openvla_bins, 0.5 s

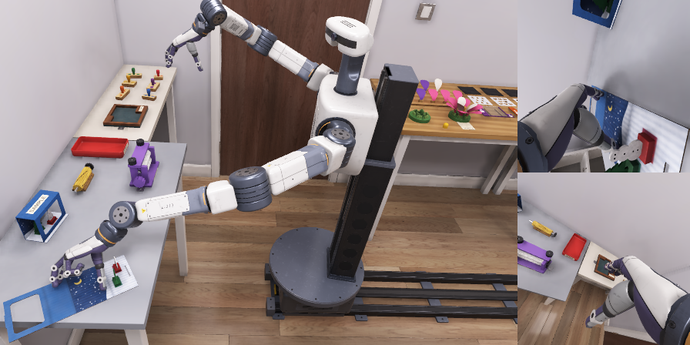R -267 -382 1334, -7 79 61, -99 -14 7, 96, tips 15 -12 123, 21 106 124, 4 106 125, -13 107 122, -28 104 102. L -462 287 964, -12 99 4, 99 12 5, 96, tips 12 12 123, 23 -106 124, 7 -106 126, -10 -40 66, -21 -39 60. Base. Camera 860, 7 -79 -61

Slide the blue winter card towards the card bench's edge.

128 128 128 128 128 128 255 128 128 128 128 128 128 128 128 128 128 128 128 128 128 128 144 114 149 137 85 97 255 131 128 128 128 128 128 128 128 128 128 128 128 128 128 128 128 128 128
